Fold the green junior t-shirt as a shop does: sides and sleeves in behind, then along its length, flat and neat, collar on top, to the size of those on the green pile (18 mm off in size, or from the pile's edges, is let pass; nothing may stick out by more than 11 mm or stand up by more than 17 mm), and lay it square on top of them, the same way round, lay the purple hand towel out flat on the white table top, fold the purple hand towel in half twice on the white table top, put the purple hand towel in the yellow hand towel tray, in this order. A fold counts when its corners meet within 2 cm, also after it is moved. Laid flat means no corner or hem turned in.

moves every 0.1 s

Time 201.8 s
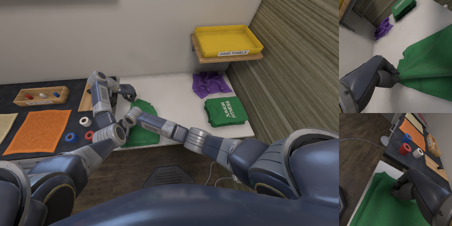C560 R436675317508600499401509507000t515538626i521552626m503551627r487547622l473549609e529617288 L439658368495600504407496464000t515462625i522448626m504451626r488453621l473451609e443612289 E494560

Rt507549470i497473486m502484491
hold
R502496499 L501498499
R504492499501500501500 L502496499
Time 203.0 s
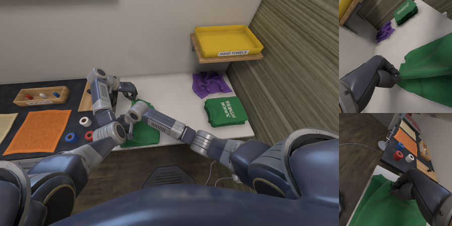C560 R440660317501600500400501507000t516540625i521552626m504548625r487547622l473549609e536620286 L442654368499600501407499464000t515462625i522448626m504451626r488453621l473451609e444611291 E494560

R504490499500500501500 L502496499499500499500
R502495499 L501498499
hold
hold
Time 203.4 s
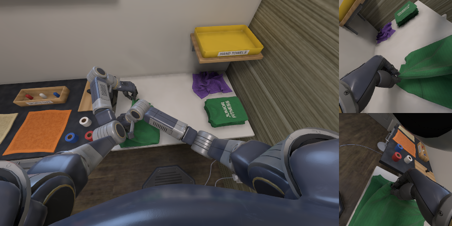C560 R441658317500600500400500507000t516540625i521552626m504548625r487547622l473549609e537621285 L443653368500600500407500464000t515462625i522448626m504451626r488453621l473451609e444611292 E494560

hold
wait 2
R512486499500500502500 L506497498502500502500
R523474500500500503500 L511494498503500503500
R526474501500500503500 L517488499503500503500
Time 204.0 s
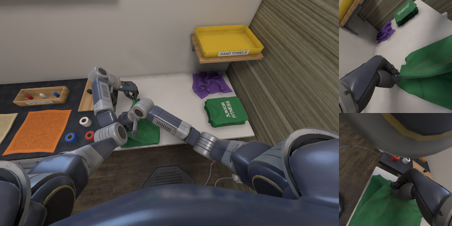C560 R446652317498600500400498507000t516541625i521552626m504548625r487547622l473549609e540622283 L445652368498600502407499464000t515462625i522448626m504451626r488453621l473451609e445612290 E494560

R525478501500500502500 L522482500502500504500
R525481501499500502500 L524481500502500504500
R525483501499500502500 L524483500503500503500
R526485501499500502500 L525484501503500503500
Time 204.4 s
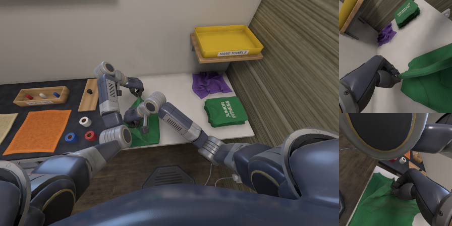C560 R456644318494600499400494507000t516541625i521552626m504548625r487547622l473549609e545624280 L454644368492600506407495464000t515462625i522448626m504451626r488453621l473451609e450613289 E494560

R528486501500500502500 L527485501502501503500
R529487501500500502500 L529487501502501503500
R530489501499500503500 L529488501503500503500e515499500
R531491501 L529490500503500504500
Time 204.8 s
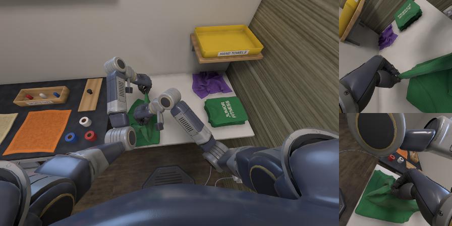C560 R469638318490599499401490508000t516541625i521552626m504548625r487547622l473549609e550627274 L466639369488599510407492464000t516461625i522448626m504451626r488453621l473451609e455613288 E494560

R531492501500500502500 L530491500503500504500
R531493502500500502500 L531493501503500503500
R532495501500499502500 L531495501503500503500
R532497501499500503500 L531497501502501503500
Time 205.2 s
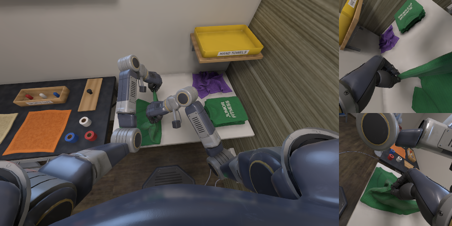C560 R483635319486599499401486507000t516541625i521552626m504548625r487547622l473549609e552628268 L479636370482597514407488464000t516461625i522448626m504451626r488453621l473451609e460613288 E494560

R532499502499500503500 L531498501502501503500
R532501502500500502500 L531500501503500503500
R532503501500500502500 L531502500503500503500
R531504501500500502500 L530504500503501504500
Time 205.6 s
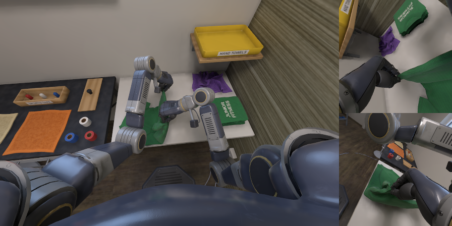C560 R497635320482598498402482508000t516541625i521552626m504548625r487547622l473549609e553629261 L493636371477596517408485464000t516461625i522448626m504450626r488453621l473451609e465611287 E494560

R530506501499500502500 L529505501503501504500
R530508501499500502500 L529507501503501503500
R529509502500500502500 L528509500503500503500
R528510502500500502500 L528510500503500503500
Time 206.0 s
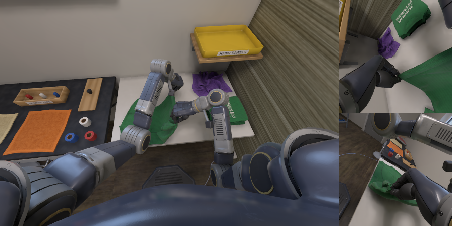C560 R510639322478597498403478508000t516541625i521552626m504548625r487547622l473549609e553629257 L506639372472594521409481464000t516461625i522448626m504450626r488453621l473451609e469610288 E494560

R527512501499500502500 L527511500503501503500
R526514500499499502500 L525513500503501503500
R525515501500499502500t506546471 L524515500503501503500
R523516501500500502500 L522516500503501503500
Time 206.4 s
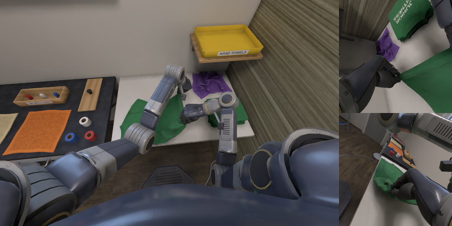C560 R522645322474597497404474507000t516541625i521552626m504548625r487547622l473549609e552630255 L517645373467591525409477465000t516461625i522448626m504450626r488453621l473451609e473607288 E494560

R522517501500500502500 L520517500503501503500
R520518500500500502500 L519518500503501503500
R518519500500500502500 L518519499503501503500t506453471
R516521500499500502500 L516520499502501503500
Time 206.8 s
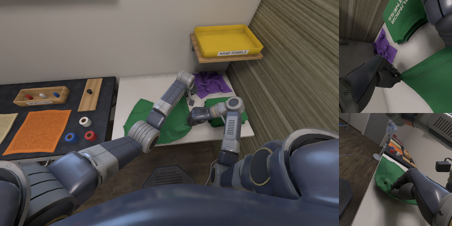C560 R531653323470595497405470507000t516541625i521552626m504548625r487547622l473549609e552630255 L526654374463588529410474465000t516461625i522448626m504450626r488453621l473451609e477604289 E494560

R515522500499500502500 L514521500502501503500
R513522500500500502500i497472485 L512522500503501503500
R510522500500500502500 L510523499503501503500
R508523500500500502500 L508523499503501503500
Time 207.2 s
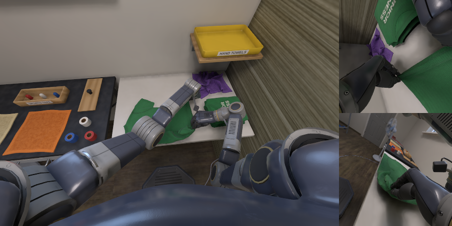C560 R537663323466594496406467508000t516541625i521552626m504548625r487547622l473549609e553629257 L532664374459585533411470465000t516461625i522448626m504450626r488453621l473451609e482599291 E494560

R507524500500500502500 L506523499503501502500
R504525499500500502500 L503517497502501501500
R502523499500500502500 L499508497501500501500
R501513499
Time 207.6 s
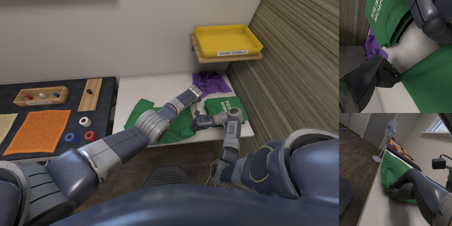C560 R539674323463593496407463508000t516541625i521552626m504548625r487547622l473549609e554629258 L533671374456583535412468465000t516461625i522448626m504450626r488453621l473451609e485593293 E494560

hold
hold
hold
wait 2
R498500499
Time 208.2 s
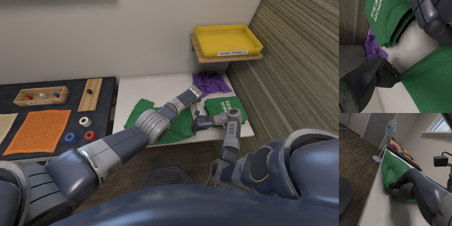C560 R539675323463593496407463508000t516541625i521552626m504548625r487547622l473549609e554629259 L533671374456583535412468465000t516461625i522448626m504450626r488453621l473451609e486593293 E494560

hold
R498499500
hold
hold
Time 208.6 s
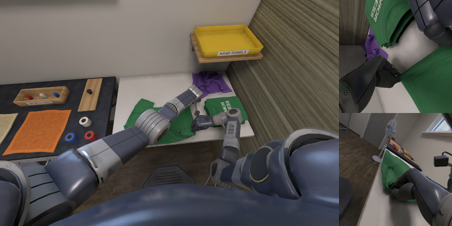C560 R539675324463593496407463508000t516541625i521552626m504548625r487547622l473549609e554629259 L533671374456583535412468465000t516461625i522448626m504450626r488453621l473451609e486593293 E494560

hold
R500499499500500499500t505540477i497477489m501492494r500503500l499503500 L500499498t505459476i497523488m501512493r499497501l499498500
R501499499501500497500t502517491i499494496m500505498r500508500l498508501 L500498498t502481491i499503498m500498498r499488501l498489501
R502498499501500495500t500491499i499512499m500518500r499518500l498519501 L500498497t500507498i499488499m500487500r500484501l498481501
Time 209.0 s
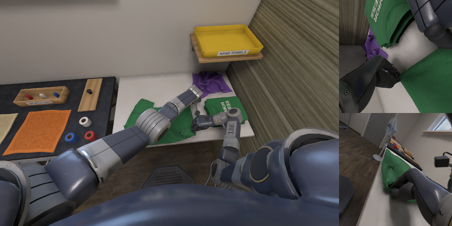C560 R539675324466594496406466507000t515543624i522554626m504551624r487552622l471554610e554629258 L534671374456583535412468465000t516460624i522445626m505447626r487446622l471445610e486592293 E494560

R502498499501500494500t499481500i499512499m500515500r500519500l500521500 L501498497t499516499i499483499m499484499r500483500l500481500
R502498499501500493500t500477501i499517499m500519501r501513500l501515499 L501498496t499520500i499483498m499483499r501490499l501489499
R502498499501500493500t500485501i499514499m500514500r501508500 L501497497t499513501i500490500r500492499l502494499
R501498499500500494500t500495500i499511499m500511500l501502499 L501498497t500504501i500498500m500496500
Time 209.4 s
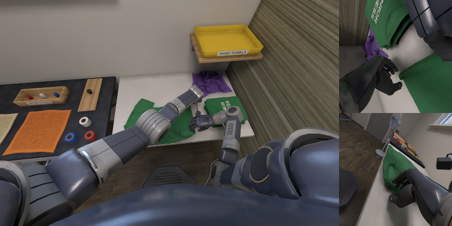C560 R541675324475597497403475507035t515522624i520573625m504573625r488569622l472572609e553629257 L535671373456583535412468465034t515477624i521428625m504429625r488432621l472429609e486592293 E494560

R501498499500500494500t500501500m500506500 L501498497
R502499500501500494500i500502500 L501499497t500499500l500499500
R502498499501501495500m500499500 L500498497t500499500
R502492499500502496500i501498500m500498500 L500495497500499497500
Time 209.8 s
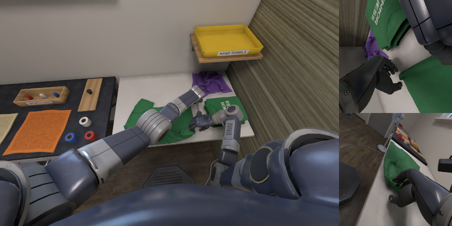C560 R542674324483599498402483508037t515523624i520576624m504576625r487571622l472572609e552630256 L536670373457583535412469465032t515477624i521430625m504430625r487430621l473428609e487592293 E494560

R503485500500502496500i501497500m500497500 L498494496499497494500
R504481500500503495500i500495501m500496500 L496492496498496492500
R505481500500504494500m500496500 L497491497498496492500
R504485500500505495500 L497491496498496491500
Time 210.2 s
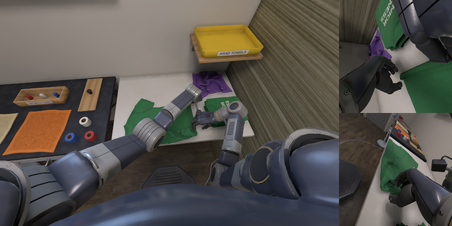C560 R545666325491600499401491513033t515524624i521571625m504571625r487571622l472572609e552630255 L536667371465589531411478460031t515476624i521430625m504430625r487430621l473428609e482601289 E494560

R502487500500506496500i500498500m500498500 L497490496498495490500
R502489499500508497500 L496490497498495490500
R502490498500510499500 L495490498498495489500
R502491498500511499500 L495491498498494488500e495510491
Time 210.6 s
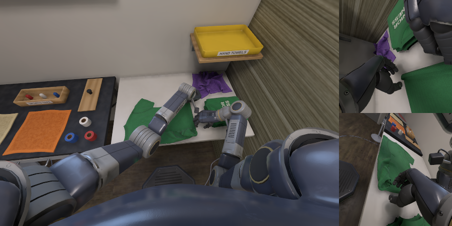C560 R546662324494600499404494526031t515524624i521570625m504570625r487571622l472572609e551630253 L534664370478594525412492454031t515476624i521430625m504430625r487430621l473428609e477608285 E494560

R501491499500511499500 L494491498497493488500
R501492498500511499500 L493492499497492489500
R501492498500512498500 L490493500497490491500
R501493498500513498500 L483493500496487493500
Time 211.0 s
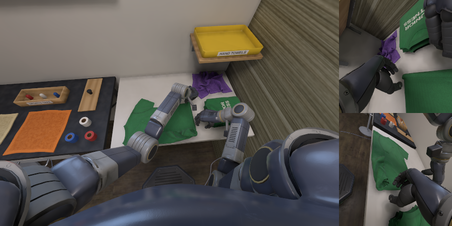C560 R547659324496600500410497543031t515524624i521570625m504570625r487571622l472572609e549629249 L531661370490598519419503442031t515476624i521430625m504430625r487430621l473428609e475612281 E494560

R501493498500513499500 L475493500496485495500
R500494497499513499500 L468493500496485496500
R500494496499513498500 L462494501495485495500
R500494497500513498500 L457495502495485495500
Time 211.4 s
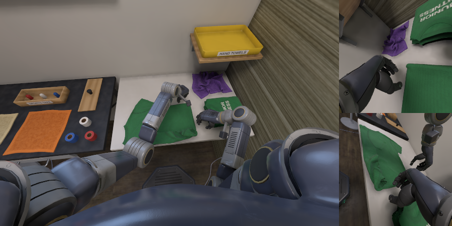C560 R548656323498600500421499561031t515524624i521570625m504570625r487571622l472572609e546629244 L517658371494599510435504424031t515476624i521430625m504430625r487430621l473428609e471616277 E494560

R500496497500513498500 L453495502496485495500
R499496497500513499500 L452496502496484495500
R499496497500513500500 L453497503495484496500
R499497497500513500500 L456498503496485497500
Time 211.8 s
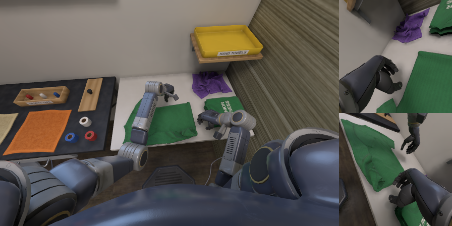C559 R548655323499600500435500576031t515524624i521570625m504570625r487571622l472572609e544628238 L497657372500600502455502411031t515476624i521430625m504430625r487430621l473428609e466619275 E494560

R498497498500513499500 L459499503497486497500
R498497498500512499500 L461500503499486498500
R498497497501512500500 L463501503500486500500
R498497497501512500500 L465502504500487501500
